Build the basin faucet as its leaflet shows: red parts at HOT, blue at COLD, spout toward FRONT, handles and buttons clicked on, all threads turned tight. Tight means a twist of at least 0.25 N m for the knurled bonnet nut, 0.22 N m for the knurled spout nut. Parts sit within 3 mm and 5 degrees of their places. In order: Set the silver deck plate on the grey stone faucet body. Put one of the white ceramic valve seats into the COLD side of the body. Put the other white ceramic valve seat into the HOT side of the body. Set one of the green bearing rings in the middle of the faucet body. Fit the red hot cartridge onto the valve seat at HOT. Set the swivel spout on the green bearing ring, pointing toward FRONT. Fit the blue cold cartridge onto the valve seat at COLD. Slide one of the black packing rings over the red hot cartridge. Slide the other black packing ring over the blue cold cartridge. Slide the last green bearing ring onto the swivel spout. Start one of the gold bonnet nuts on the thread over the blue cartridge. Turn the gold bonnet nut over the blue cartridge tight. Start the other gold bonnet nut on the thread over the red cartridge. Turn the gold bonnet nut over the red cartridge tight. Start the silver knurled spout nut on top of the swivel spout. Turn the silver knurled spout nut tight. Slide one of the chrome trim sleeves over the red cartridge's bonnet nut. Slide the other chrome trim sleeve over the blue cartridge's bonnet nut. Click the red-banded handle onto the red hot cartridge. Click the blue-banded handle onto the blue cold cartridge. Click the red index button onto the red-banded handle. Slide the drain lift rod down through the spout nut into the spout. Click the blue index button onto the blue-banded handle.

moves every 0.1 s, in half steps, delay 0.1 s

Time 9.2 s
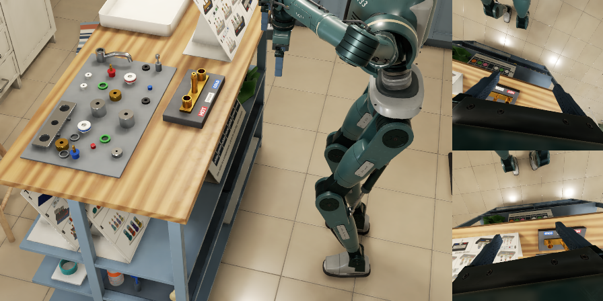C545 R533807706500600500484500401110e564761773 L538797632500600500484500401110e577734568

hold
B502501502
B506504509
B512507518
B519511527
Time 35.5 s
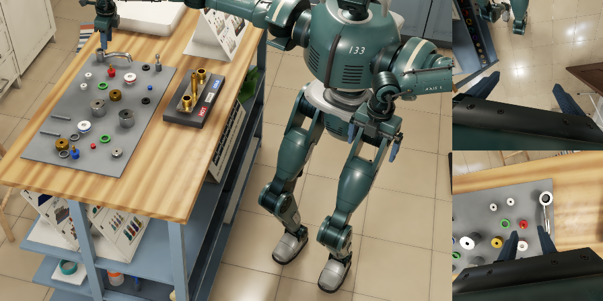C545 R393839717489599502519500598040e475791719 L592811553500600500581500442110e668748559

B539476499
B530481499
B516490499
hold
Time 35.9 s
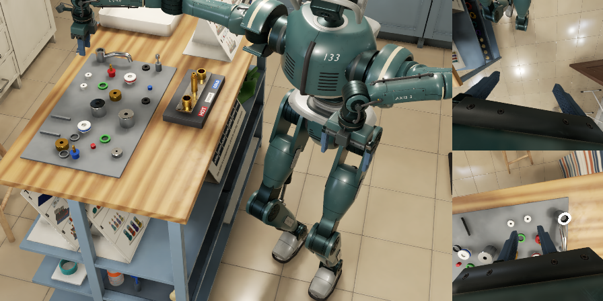C545 R376841711490599502519500598040e458791712 L574812546501600500581499441110e651748552

hold
hold
hold
hold
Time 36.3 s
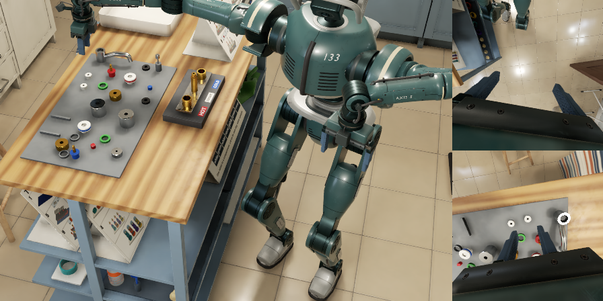C545 R377840711490599502519500598040e457791712 L575811546500600500581500441110e650748551

hold
R500502500
R500522500500502500500
R501548499500504500500
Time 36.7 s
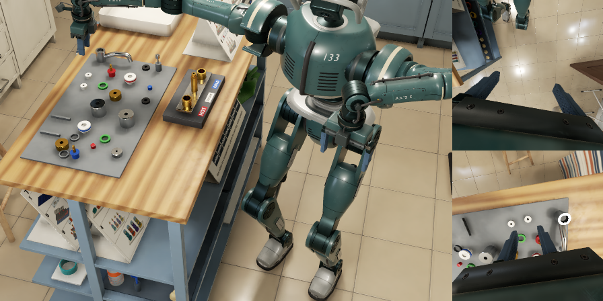C545 R377841711490599502520500598040e457791712 L575811546500600500581500441110e650748551

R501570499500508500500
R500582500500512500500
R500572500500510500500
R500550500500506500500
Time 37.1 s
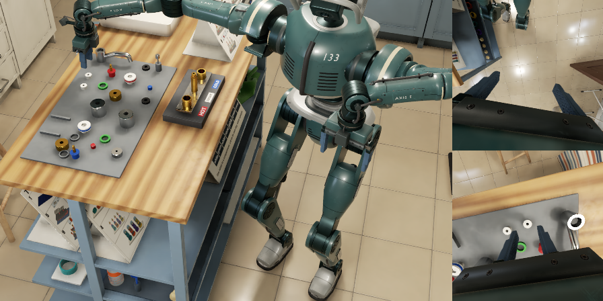C545 R377856711490599503526500597040e457794712 L575811546500600500581500441110e650748551

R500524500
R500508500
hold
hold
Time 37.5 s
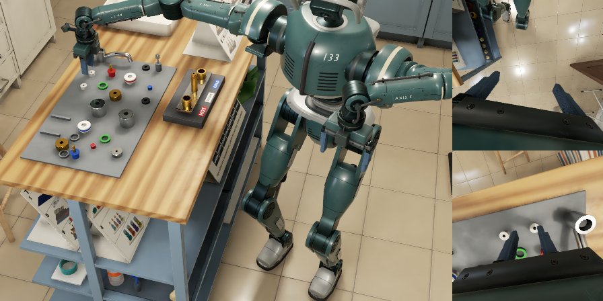C545 R377861711490599503528500596040e456795711 L575811546500600500581500441110e650748551

hold
R509504517
R518508530
R518514533499502501500
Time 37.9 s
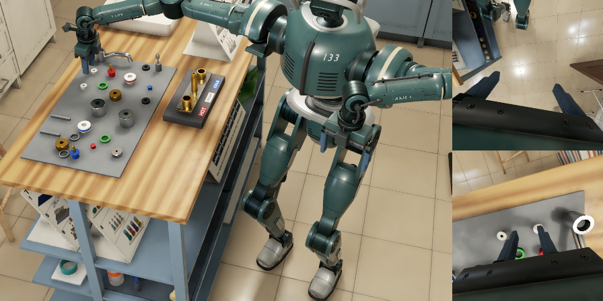C545 R378861713490599503528499596040e457795712 L574811546500600500581500441110e650748551

R513520521
R506526511501500501500
R502526504501500501477
R500520500
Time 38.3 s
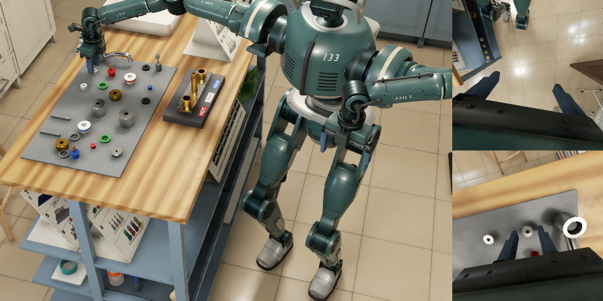C545 R381866717489599503528500596040e459793716 L575811546500600500581500441110e650748551

hold
R500502500
hold
hold
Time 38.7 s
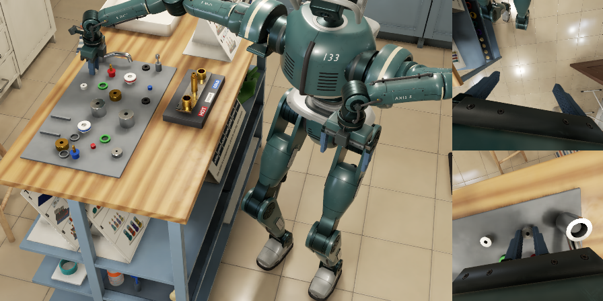C545 R381868717489599503528500596021e459794715 L575811546500600500581500441110e650748551

R500500500500500500495
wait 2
R500474500
R500444500
R500418500499502499500
R500410500499504499500
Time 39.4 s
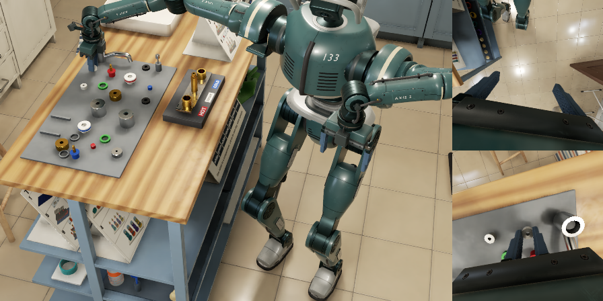C545 R381862717489599503528500596021e460792717 L574811546500600500581500441110e650748551

R501432501
R501462501501502499500
R500484500
hold
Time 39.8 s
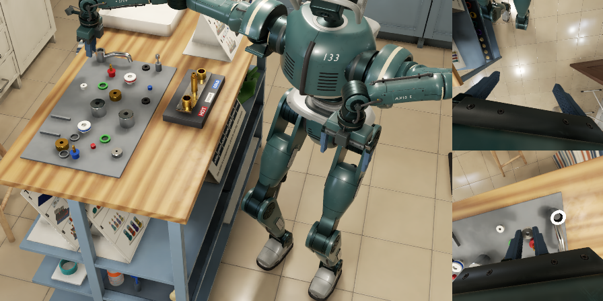C545 R381848717489599503530500595021e461790719 L575811546500600500581500441110e650748551

hold
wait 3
R501502499
hold
hold
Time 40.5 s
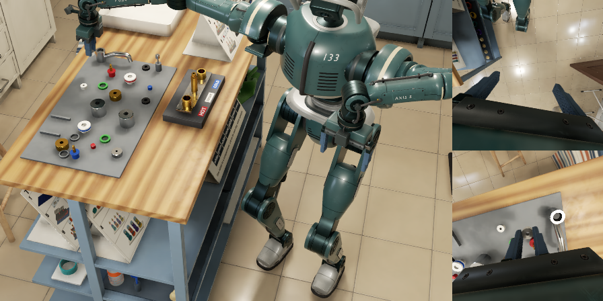C545 R381847717490599504530500595021e461791719 L575811546500600500581500441110e650748551

hold
B498502500
B494508500
B488516500
R503496500499500501500 B482523500
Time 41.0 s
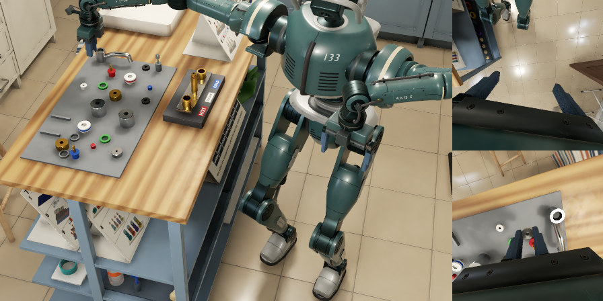C545 R382848717490599504530500595021e463790719 L576811546501600500581500441110e651748551

B477528501
B475531501
B476531500
B478529500
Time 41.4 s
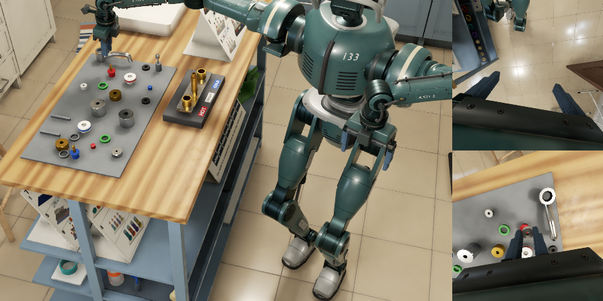C545 R397847718489599503530500595021e477790719 L591811547500600500581500442110e666748552

B481524500
B485518500
B492510500
hold
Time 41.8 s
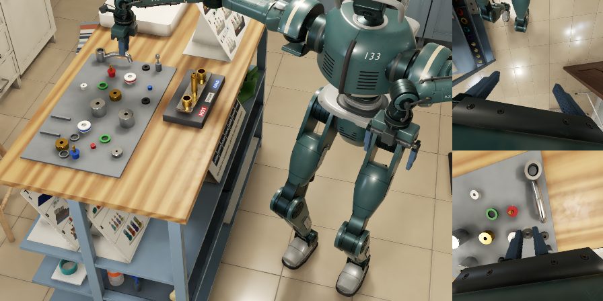C545 R411847718489599503530500595021e491790720 L605811547500600500581500441110e680748552

hold
hold
hold
hold
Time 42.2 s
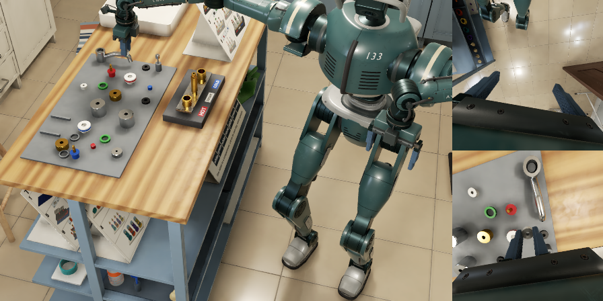C545 R411848718490599503530500595021e492790720 L605811547500600500581500441110e681748552

hold
hold
hold
R524498492
R550498484
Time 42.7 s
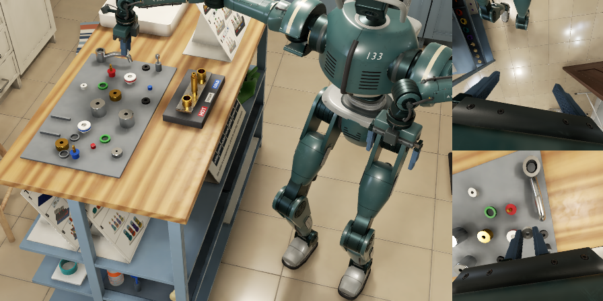C545 R411847718489599503530500595021e492790720 L606811547500600500581500441110e681748552

R576496477
R595498471
R605498466e569468558
R606498468
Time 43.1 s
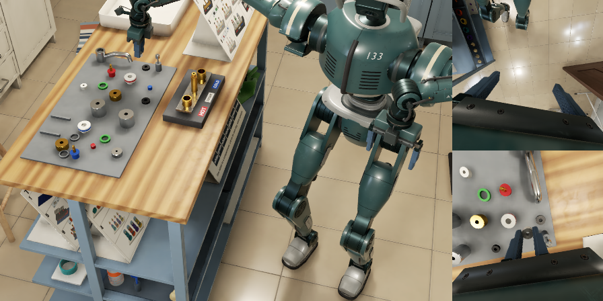C545 R426847713489599503530500595021e503783732 L606811547500600500581500441110e681748552

R606498468
R608500466
R606500465e560476529
R605498466501500499500e555484523
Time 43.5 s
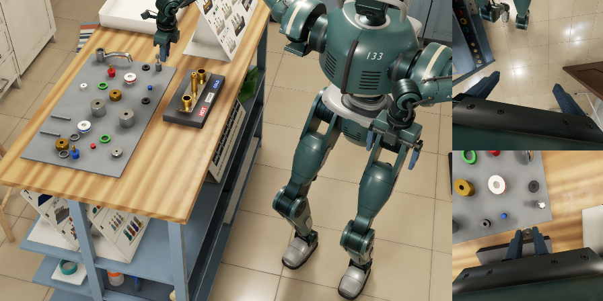C545 R449847706489599503530500595021e518777741 L606811547500600500581500441110e681748552

R604498468
R598500471
R576506477
R552512483
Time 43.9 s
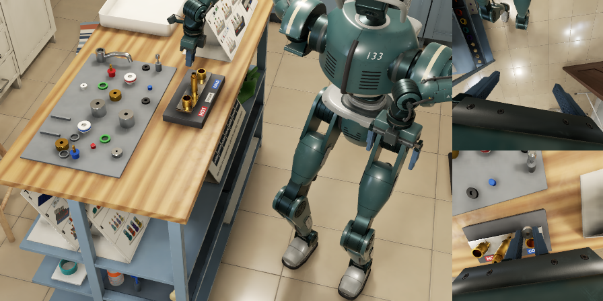C545 R471847699489599504530500595021e530772746 L606811547500600500581500441110e681748552

R525512491
hold
hold
R500498500
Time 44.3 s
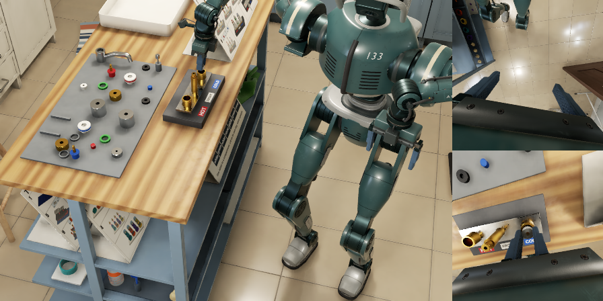C545 R479848696490599503530500595021e532771747 L606811547500600500581500441110e681748552

R500500500
R500508500
R501518499
R501520499
R500514500e494510500
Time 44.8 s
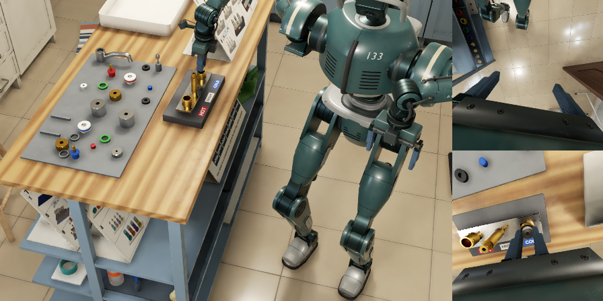C545 R479850696490599503530500595021e532771746 L606811547500600500581500441110e681748552

R500508500
hold
hold
hold
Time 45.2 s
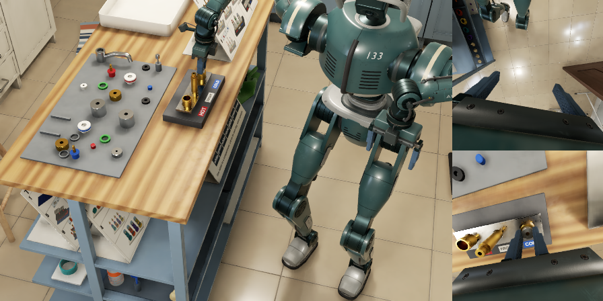C545 R479852696490599503530500595021e531772747 L606811547500600500581500441110e681748552

hold
hold
R497498500
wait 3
R500500500500500500511
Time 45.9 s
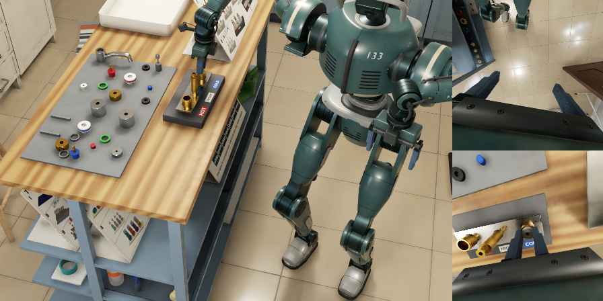C545 R478852696490599503530500595021e531772746 L606811547500600500581500441110e681748552

hold
hold
hold
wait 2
R484486499500500500507
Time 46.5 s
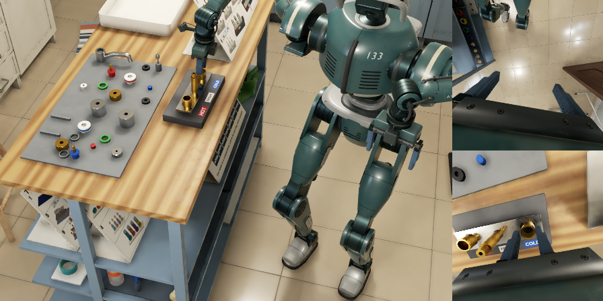C545 R478852696490599503530500595032e531772746 L606811547500600500581500441110e681748552

R465474500
R436482501
R414494502
R402500499500498500500
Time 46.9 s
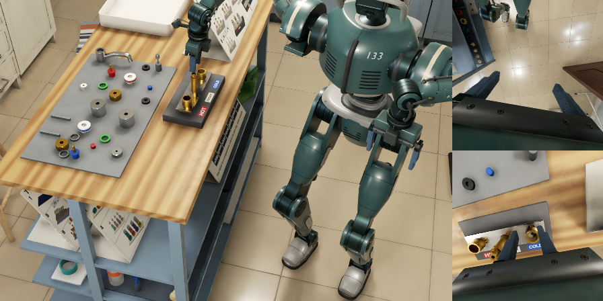C545 R471849696490599503530500595039e527773745 L606811547500600500581500441110e681748552

R400500499
R398500501e435534467
R398500501
R398502501
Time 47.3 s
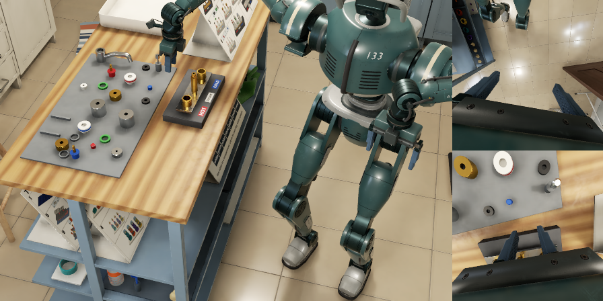C545 R449849697490599503530500596039e512778739 L606811547500600500581500441110e681748552

R398502501500498500500
R398500501
R398502501
R400502502
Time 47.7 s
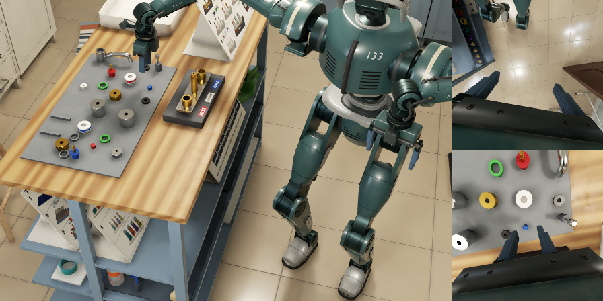C545 R427849697491600503529500596039e499786728 L606811547500600500581500441110e681748552

R408504502
R431510501500498503500
R453514500
R476508502
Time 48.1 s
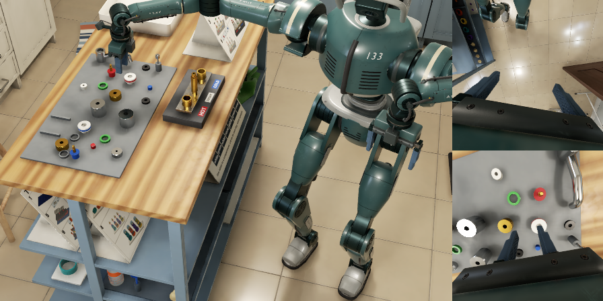C545 R408850697491600502528500596039e486794711 L605811547500600500581500441110e681748552

R492502500501500501500
hold
hold
B501499500
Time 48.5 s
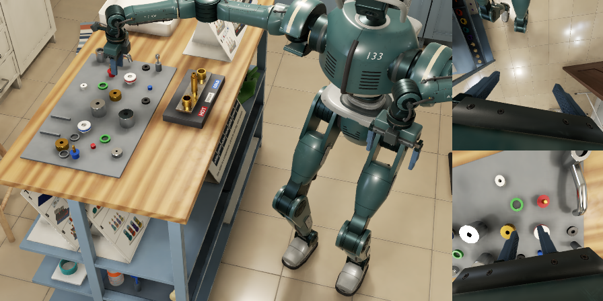C545 R405851698490599503528500596039e484796707 L606811547500600500581500441110e681748552

B504496500
B509489500
B515481500
B520474500
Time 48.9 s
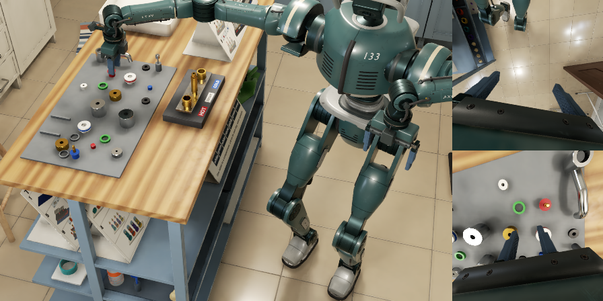C545 R401850697490599503528500596039e482795707 L602811547500600500581500441110e678748552

B524470500
B525469500
B525470500
B522473500
